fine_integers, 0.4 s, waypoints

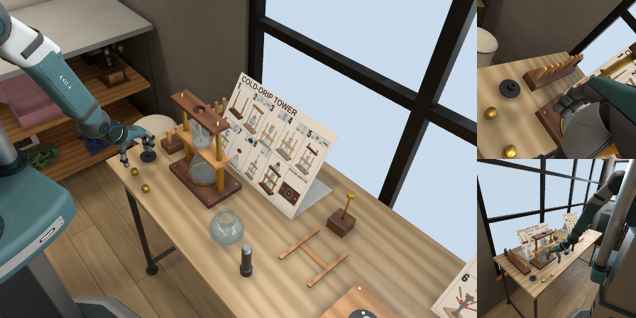R 36 468 163, 0 0 -100, -2 100 0, 71, tips 15 4 124, 21 90 126, 4 90 125. Base. Camera 780 -75 993, -41 59 -70, 82 57 0
3579,46778,16296,246,-31389,58,7117,1541,378,12429,2071,8997,12566,378,8992,12539,0,0,0

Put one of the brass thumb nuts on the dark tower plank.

3593,46690,9349,225,-31397,-3,7129,1540,310,12505,2073,8982,12566,379,8978,12537,2,1,-3
